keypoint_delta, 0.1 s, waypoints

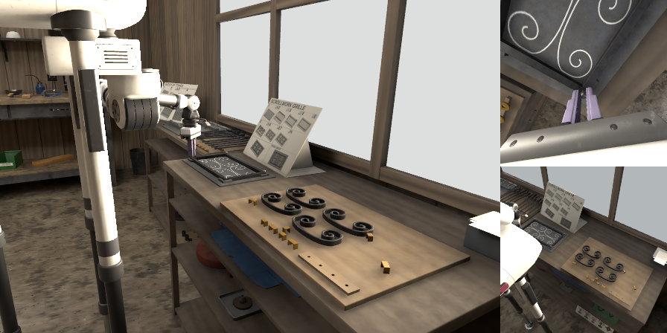R -254 396 1547, 1 100 -1, -26 -1 -96, 12. Base. Camera 434, 0 28 96, 100 -1 0

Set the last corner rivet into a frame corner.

R500505499497499490503500513 B500500500
